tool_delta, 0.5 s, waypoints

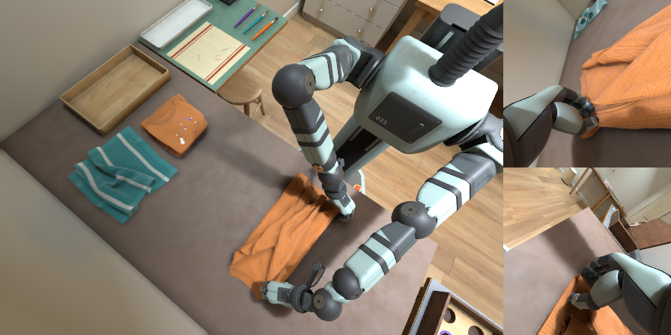R 354 818 183, 2 100 -1, 73 -2 -68, 41, tips 13 13 105, 18 66 105, 3 66 105, -11 67 102. L 121 822 -63, -3 100 1, 99 3 -12, 10, tips 13 -30 104, 17 -53 105, 4 -52 105, -11 -48 102. Base. Camera 1616, 6 93 37, 100 -7 0

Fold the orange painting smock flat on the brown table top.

R498501502500500500497t500502500i500499500m500499500r500497500 L500501504500500500503t500502500i500499500m500500499r500499500 B500500500
